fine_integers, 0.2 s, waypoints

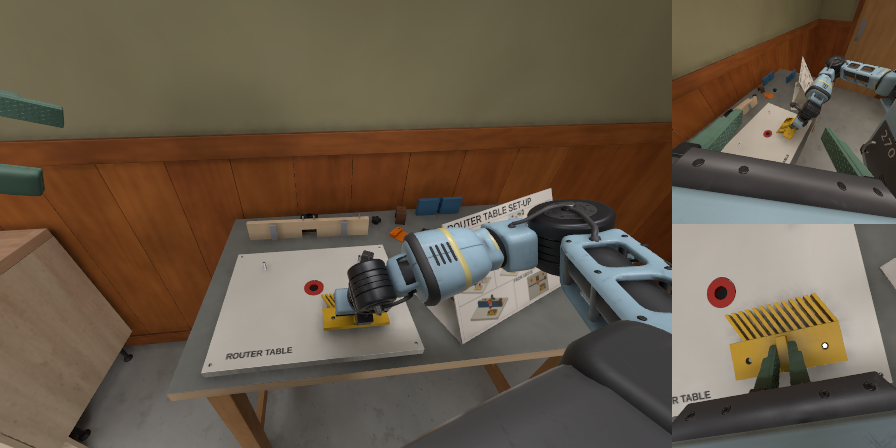R 439 -204 74, 41 -9 -91, -24 -97 -2, 13. L 401 140 526, 25 -88 -40, -96 -17 -21, 110. Base. Camera 107 -30 592, 77 -28 -57, -34 -94 0
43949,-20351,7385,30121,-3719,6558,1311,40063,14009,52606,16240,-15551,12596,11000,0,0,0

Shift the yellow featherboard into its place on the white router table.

43946,-20351,6879,30058,-3755,6584,603,40056,14023,52609,16253,-15524,12662,11000,-7,31,1
